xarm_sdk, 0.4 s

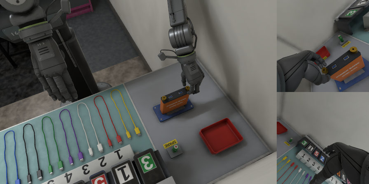R 468 75 379, 0 0 -100, 100 0 0, 81, tips 13 -10 103, 18 89 104, 3 90 105, -11 90 102, -24 88 86. L 492 442 129, 0 0 -100, -100 -9 0, 25, tips 13 -20 105, 20 -57 105, 5 -58 105, -8 -34 55, -18 -33 50. Base. Camera 805 148 774, -50 16 -85, 39 92 -6
right.set_servo_cartesian([468.2, 74.5, 379.4, -179.8, 0.1, 90.0])
right.set_gripper_position(850)
right.move_thumb(12.5, -10.4, 103.3)
right.move_index(17.8, 89.0, 104.3)
right.move_middle(3.3, 89.6, 105.3)
right.move_ring(-10.6, 89.9, 102.2)
right.move_little(-23.7, 87.8, 85.8)
left.set_servo_cartesian([492.0, 441.8, 129.4, 179.8, 0.3, -84.9])
left.set_gripper_position(262)
left.move_thumb(12.8, -20.1, 104.5)
left.move_index(20.0, -57.1, 105.1)
left.move_middle(5.1, -58.0, 105.4)
left.move_ring(-7.8, -34.0, 55.2)
left.move_little(-17.9, -32.8, 49.8)
base.move(0.0, 0.0, 0.0)

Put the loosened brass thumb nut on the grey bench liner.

right.set_servo_cartesian([468.5, 74.4, 379.2, -179.9, 0.0, 90.0])
left.set_servo_cartesian([499.9, 440.5, 129.1, 179.7, 0.2, -84.9])
left.set_gripper_position(252)
left.move_thumb(12.8, -20.9, 104.5)
left.move_index(20.0, -57.2, 105.0)
left.move_middle(5.0, -58.0, 105.3)
left.move_ring(-7.9, -34.2, 55.2)
left.move_little(-17.6, -32.9, 49.4)
